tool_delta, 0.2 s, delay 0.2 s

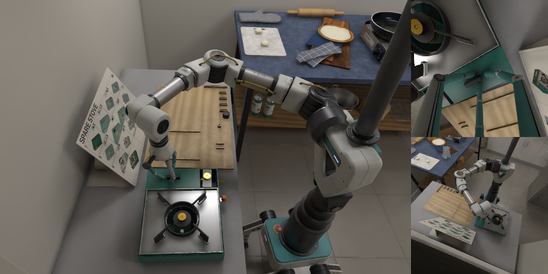R -107 881 580, 8 100 0, -53 4 84, 28, tips 0 -21 200, 18 10 199, -18 10 200. Base. Camera 963, 3 75 66, 100 -4 0

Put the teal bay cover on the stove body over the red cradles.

R498499465500500500503t500500500i503502501m500500500 B500500500
